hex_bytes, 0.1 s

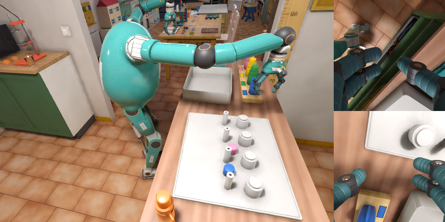R 425 455 711, -2 100 -1, -100 -2 -7, 57, tips 0 -37 145, 12 36 147, -12 36 146. L 7 377 1505, -1 100 -1, 94 2 34, 19, tips 0 19 145, 12 -17 147, -12 -17 147. Base. Camera 1475, -4 61 79, 100 6 0

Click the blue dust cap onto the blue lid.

8008008008008008008CC800800800800800800800800800800800800800800800DA980080080080080080080080080079B78577A
